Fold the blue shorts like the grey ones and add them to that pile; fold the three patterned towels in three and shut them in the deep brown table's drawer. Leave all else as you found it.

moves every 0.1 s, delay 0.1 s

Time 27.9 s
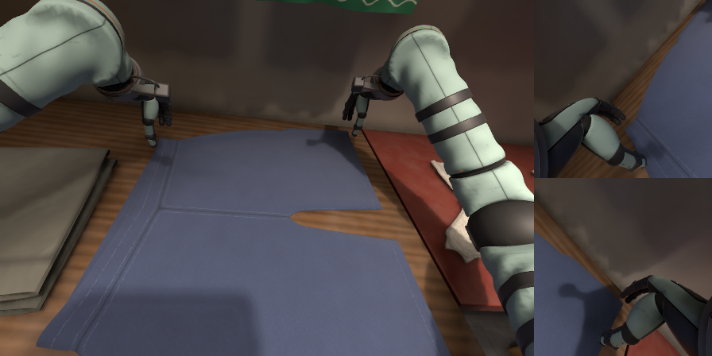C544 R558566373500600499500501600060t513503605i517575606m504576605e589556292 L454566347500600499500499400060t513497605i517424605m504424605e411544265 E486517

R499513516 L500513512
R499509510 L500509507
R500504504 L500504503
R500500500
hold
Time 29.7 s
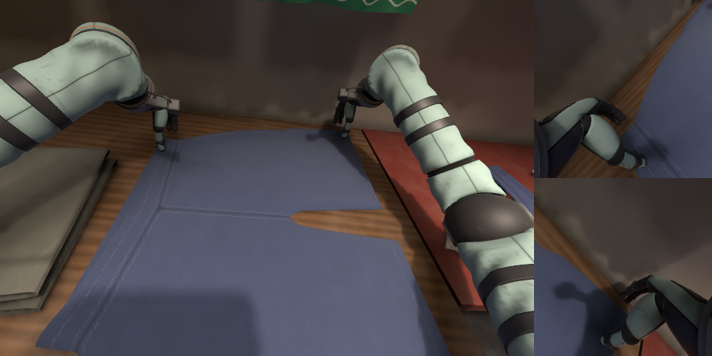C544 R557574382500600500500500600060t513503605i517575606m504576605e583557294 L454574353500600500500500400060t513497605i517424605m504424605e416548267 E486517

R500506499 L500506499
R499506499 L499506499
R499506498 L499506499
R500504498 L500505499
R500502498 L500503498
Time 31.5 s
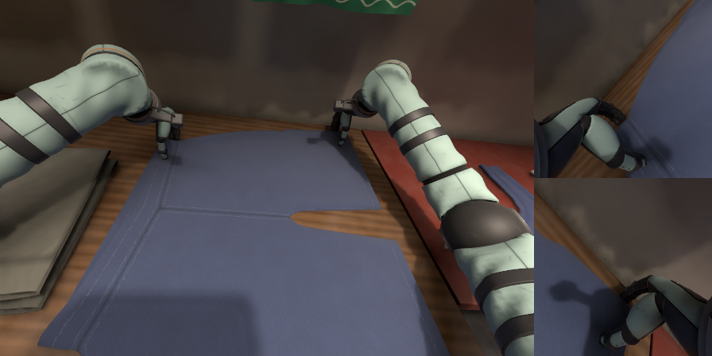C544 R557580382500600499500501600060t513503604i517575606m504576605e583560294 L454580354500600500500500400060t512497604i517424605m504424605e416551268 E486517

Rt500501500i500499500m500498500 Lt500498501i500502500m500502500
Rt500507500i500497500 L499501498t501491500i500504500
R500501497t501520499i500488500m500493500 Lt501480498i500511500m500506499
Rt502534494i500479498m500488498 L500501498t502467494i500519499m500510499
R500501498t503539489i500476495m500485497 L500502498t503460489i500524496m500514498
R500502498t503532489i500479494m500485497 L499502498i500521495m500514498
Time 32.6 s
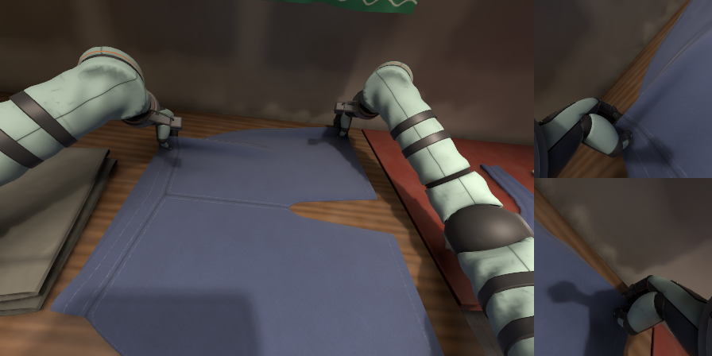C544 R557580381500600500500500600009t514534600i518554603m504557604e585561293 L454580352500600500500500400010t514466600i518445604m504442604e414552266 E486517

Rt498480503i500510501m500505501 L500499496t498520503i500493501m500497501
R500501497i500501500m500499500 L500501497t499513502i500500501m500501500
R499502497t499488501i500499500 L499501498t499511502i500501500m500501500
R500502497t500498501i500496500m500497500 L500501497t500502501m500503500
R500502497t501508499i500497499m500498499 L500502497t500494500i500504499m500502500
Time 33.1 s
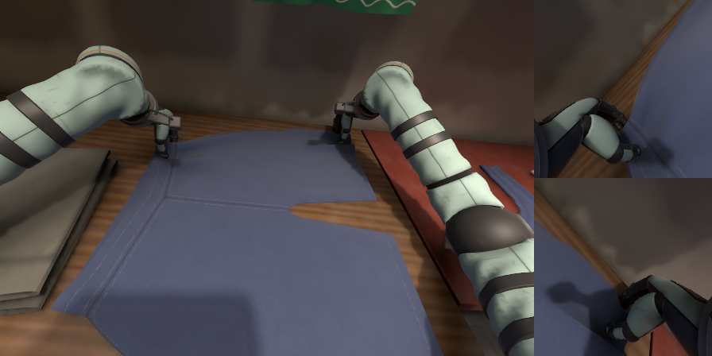C544 R557580380500600500500500600033t512516604i518562606m504561605e586561293 L453579351500600500500500400034t512485605i518438605m504439605e414552267 E486517

R500502497t502523495i500489497m500494498 L500502497t502478494i500513497m500506498
R500502497t504534487i499481493m500490496 L500502497t504466487i499521493m500510496
Rt504534485i499480493m500489497 L500502498t504465484i499522492m500512496
R500499497i499485494m500490497 L500500498t503477489m500510497
Rt503519490i500486495 L499499496i500516494
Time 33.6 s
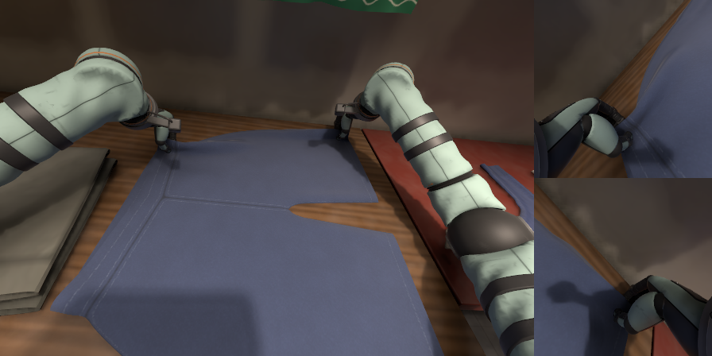C544 R557580379500600500500500600001t514538599i517550602m503553603e586561292 L454580350500600500500500400003t513465600i516450603m503448602e413552266 E486517

R500499496t503520489i500484494m500492497 L499499496t503479489i500517493m500507498
Ri500483494 Lt503478488i501519492m501508497
R500500497t503521488i500482493m501492497 L500500497t504477487i501520492m501509497
R500500497i501481492m501492497
R500500496t504523487i502481492m501492497 L499500497i503521492m500509497
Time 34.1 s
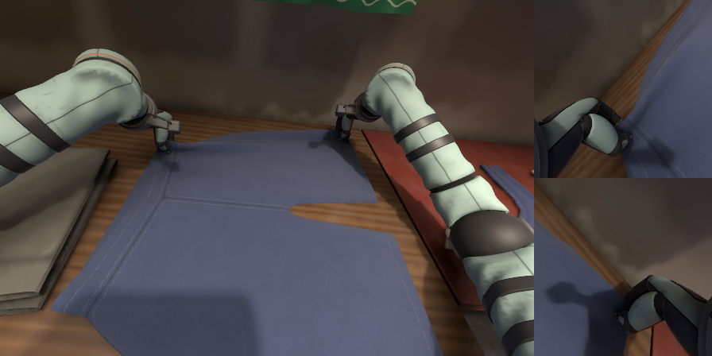C544 R557580378500600500500500600000t513538600i515550603m503549603e587562292 L454580349500600501500501400002t514464601i516449604m504449603e412552265 E486517

Ri500480492m500491497 L500500497t502475486m500510496
R499500497i496482492 L500500497i496521491m500510496
Rt502524485i496482491m500490496 L499501497i499522490m500510496
R500501498t503525485i498480490 Lt502474485
R500501498m501491496 L500501498i498523489
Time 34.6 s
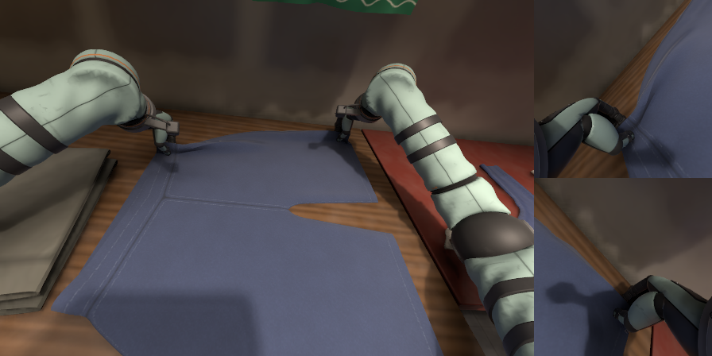C544 R557580377500600500500500600000t514538601i516549604m503548603e588562291 L453580348500600501500501400002t515465602i518449605m503451604e411552265 E486517

Lm501510495
Rm500491496 Lt503473484
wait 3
Rt503526485
hold
Ri499479490
Rm501490495 L500500499
R500497498 L500498498
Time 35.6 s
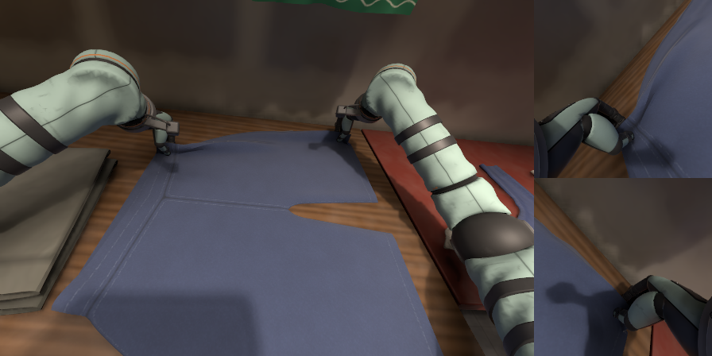C544 R557580377500600500500500600000t514538602i518550604m503548604e588562291 L454580348500600501500501400002t515464602i517449605m503451604e411552265 E486517

R500493497t503526484 L500494497
R499486496 L499489496
R499479494i497478490 L499484494
R500478492 L500482493
R500479492m501489495 L500484494
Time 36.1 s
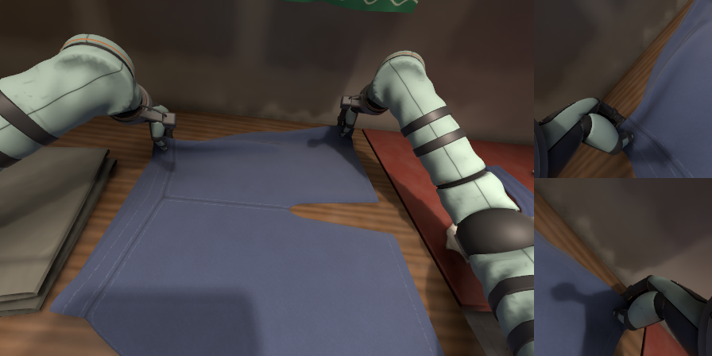C544 R557573375500600500500500600000t515538602i519549605m503548604e589560291 L454575346500600500500500400002t515465602i517449605m503451604e410550264 E486517

R499481492t503527483i497478489 L499487494
R499481492t503528483 L499487494
R500481491 L499487493
R500481489m499489495 L500488492
R499481488 L500489492
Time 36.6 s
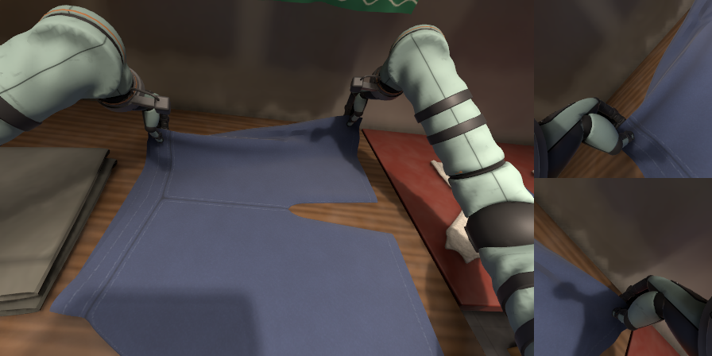C544 R557564371500600500500500600000t515538602i519549605m505548604e590556291 L454568343500600500500500400001t515465602i517449605m503451604e409546264 E486517

R499482489i497477488 L499489493
R500484489m501489494 L499490493
R500486490t503528482 L499492493
R499489492 L499494495
R499492494 L500496496
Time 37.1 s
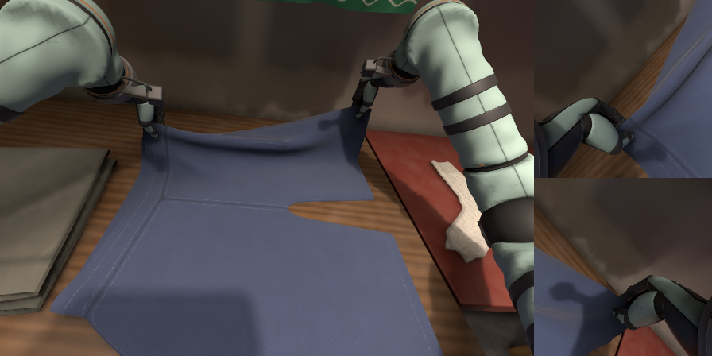C544 R557556366500600500500500600000t515538602i519549605m504546604e592552291 L453563340500600500500500400002t515465602i517450605m503451604e407544263 E486517

R500495496
hold
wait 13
R499498498
hold
R500497496 L499498498
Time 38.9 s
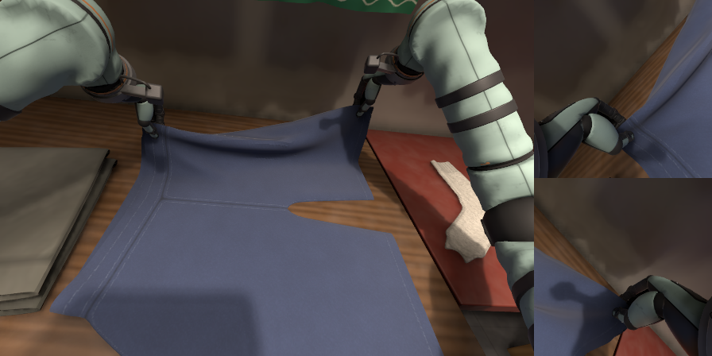C544 R557554365500600500500500600000t515538602i519549605m504546604e592551291 L454563340500600500500500400002t515465602i517450605m503451604e407543263 E486517

R500495492501500500500 L499496497
R499492485502500500500 L499494495502500500500
R499487477503500500500 L500492492503500500500
R500483473503500500500 L500491489503500500500m501510495
R500481472503500501500 L499490489503500500500
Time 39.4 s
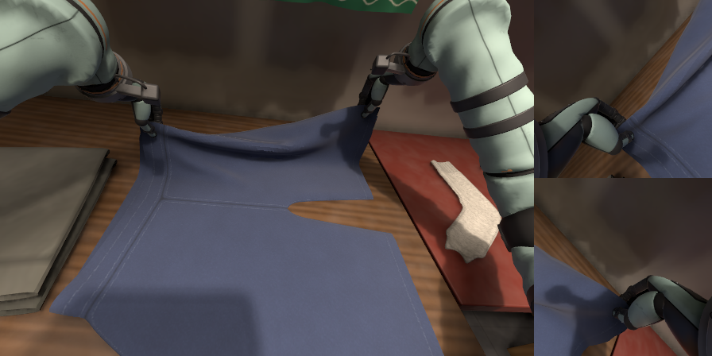C544 R557551358501600504500496600000t515538602i519549605m504546604e597551288 L454561338500600503500503400001t515464602i517449605m503451604e405543262 E486517

R499481472503500501500 L499489489504500500500
R499481472503500500500 L499488489504500500500
R500479473504500500500 L499487489504500499500
R500477474504500500500e508489494 L499486488504500499500
R500477475504500500500 L500486487505500500500
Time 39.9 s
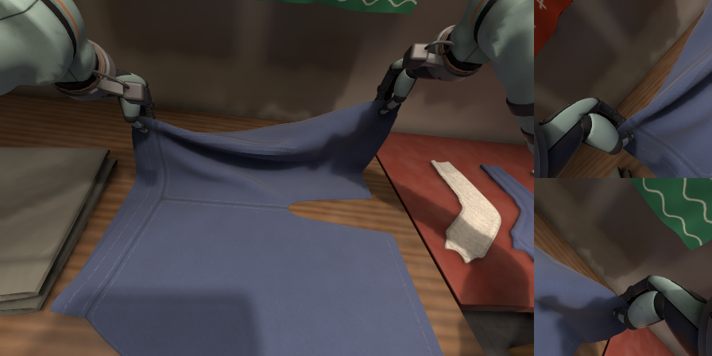C544 R557541344500599512500488599000t515538602i519549605m504546604e606545283 L453555333500599511500511401001t515464602i517449605m505451604e401541259 E486517

R499476475505500500500 L499485487505500500500
R500475475505500500500 L500484486505500500500
R500476475505500500500 L500485485506500500500
R500478474506500501500 L499487485506500500500
R499479474507500501500 L499488484506500500500
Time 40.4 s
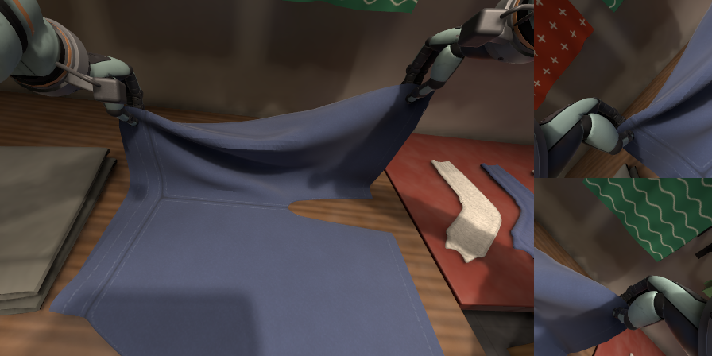C544 R557529331500598522500478598000t515538602i519549605m504546604e612536277 L454548326500598522499522402001t515464602i517449605m505451604e396539255 E486517

R499480474506500500500e506491492 L500489483506500500500
R500482476506500500500 L499491484506500500500
R500485480505500500500 L499492486505500500500i499524488m499511495
R499489484503500500500 L500494489504500499500
R500492489502500500500 L500496493
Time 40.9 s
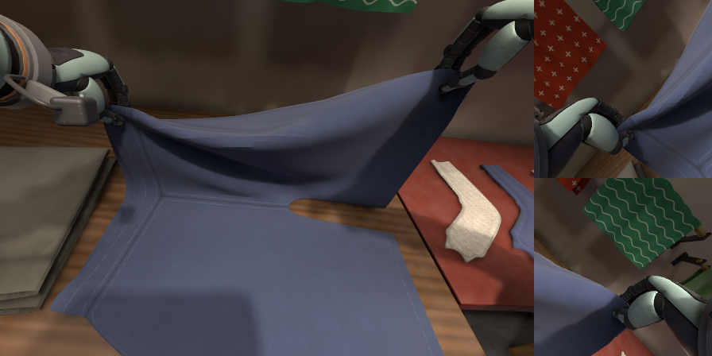C544 R557520319500594533500467594000t515538602i519549605m504546604e616530270 L453543318500594533499533406001t516464602i518449605m504451604e392537251 E486517

R500496495501500500500 L500497496501500500500t502473484
L500498498
R500498499
hold
hold
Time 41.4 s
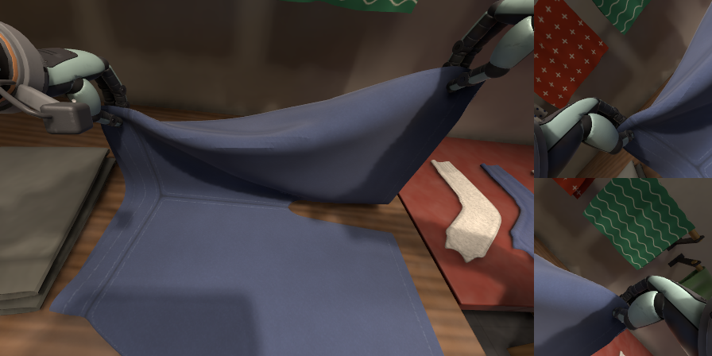C544 R557519317500594534500466594000t515538602i519549605m504546604e617528269 L454543317500594534500534406001t516464602i519449605m503451605e391537250 E486517

hold
hold
R499499499 L500499499
Re499502503 Le501499499
Re500500500 L499499499e500497497
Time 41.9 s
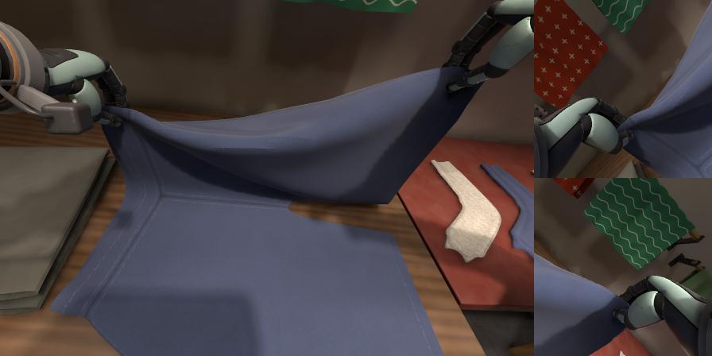C544 R557520318500594534500466594000t515538602i519549605m504546604e617528269 L454543318500594534500534406001t516464602i519449605m503451605e391537250 E486517

R500498498e501498498 L499499498e501497495
Re501498498 Le502498495
R499499499e501496497 Le502495494
R499501499e501497498 Le502495494
Re501496497 L499500500e502493492
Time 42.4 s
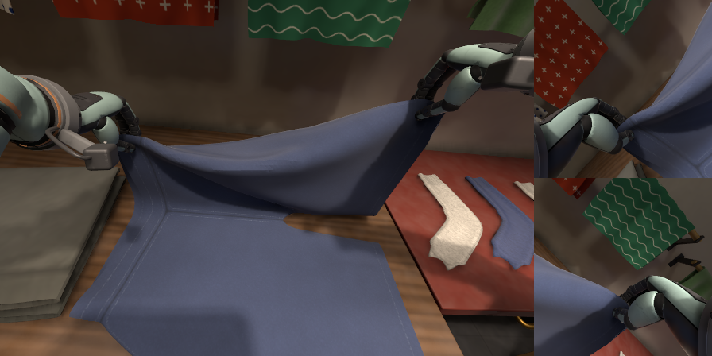C541 R555530323500594534500466594000t515538602i519549605m504546604e617535273 L452553323500594534500534406001t516464602i519449605m503451605e389544252 E486517

Re501496496 Le503491491
Re501496496 Le503491490
Re500497496 Le504491491
Re499498496 Le504491491
Re499498495 L500500499e505490491
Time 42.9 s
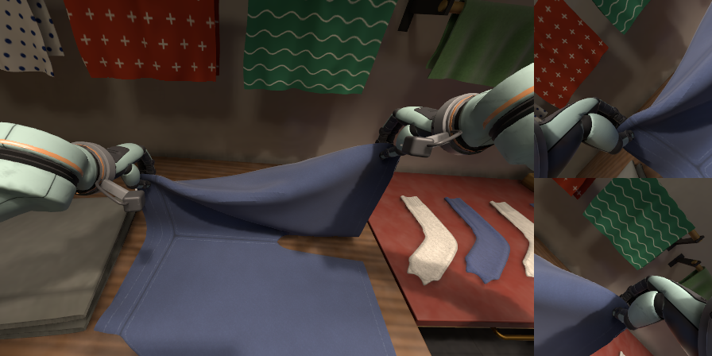C537 R552546333500594534499466594000t515538602i519549605m504546604e616548279 L449569332500594534501534406001t516464602i519449605m503451605e388554255 E486517

Re499497494 Le505489490
Re498498493 Le505489491
Re498498493 Le506489491
Re498498493 Le506489491
Re497497492 Le506488492
